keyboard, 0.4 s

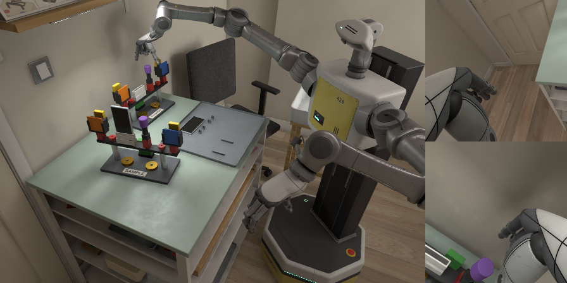R -321 592 1422, -1 100 1, -90 -1 44, 72, tips 9 -9 133, 17 112 134, 6 46 84, -11 44 71. L 146 639 519, 0 100 0, 93 0 38, 104, tips 9 10 133, 25 -112 135, 6 -113 135, -11 -113 131. Base. Camera 872, 0 61 79, 100 0 0

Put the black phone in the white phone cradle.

R> d4 r2 s2 e3 middle 0 1 -4
